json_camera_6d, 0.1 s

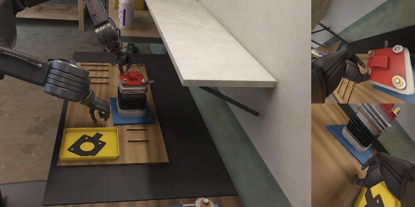R -218 63 1168, -10 84 54, 94 -10 34, 16, tips 13 19 104, 13 60 105, 5 36 62, -9 34 56, -18 33 50. L -128 -140 1225, -10 84 54, -56 40 -72, 10, tips 12 -23 104, 13 -55 105, 6 -37 62, -8 -34 56, -18 -33 50. Base. Camera 751, 10 -84 -54
{"right": {"position": [-0.218, 0.063, 1.168], "rotation": [-0.337, -0.539, 0.772, 0.936, -0.102, 0.338], "gripper": 0.016, "thumb": [0.013, 0.019, 0.104], "index": [0.013, 0.060, 0.105], "middle": [0.005, 0.036, 0.062], "ring": [-0.009, 0.034, 0.056], "little": [-0.018, 0.033, 0.050]}, "left": {"position": [-0.128, -0.140, 1.225], "rotation": [0.820, 0.375, -0.433, -0.564, 0.398, -0.723], "gripper": 0.010, "thumb": [0.012, -0.023, 0.104], "index": [0.013, -0.055, 0.105], "middle": [0.006, -0.037, 0.062], "ring": [-0.008, -0.034, 0.056], "little": [-0.018, -0.033, 0.050]}, "base": [0.000, 0.000, 0.000]}

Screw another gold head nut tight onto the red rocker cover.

{"right": {"position": [-0.218, 0.062, 1.168], "rotation": [-0.337, -0.538, 0.772, 0.936, -0.102, 0.338], "gripper": 0.016, "thumb": [0.013, 0.019, 0.104], "index": [0.013, 0.060, 0.105], "middle": [0.005, 0.036, 0.062], "ring": [-0.009, 0.034, 0.056], "little": [-0.017, 0.033, 0.049]}, "left": {"position": [-0.128, -0.140, 1.225], "rotation": [0.839, 0.362, -0.406, -0.535, 0.411, -0.738], "gripper": 0.003, "thumb": [0.012, -0.028, 0.104], "index": [0.012, -0.050, 0.105], "middle": [0.006, -0.037, 0.062], "ring": [-0.008, -0.034, 0.055], "little": [-0.018, -0.033, 0.050]}, "base": [0.000, 0.000, 0.000]}
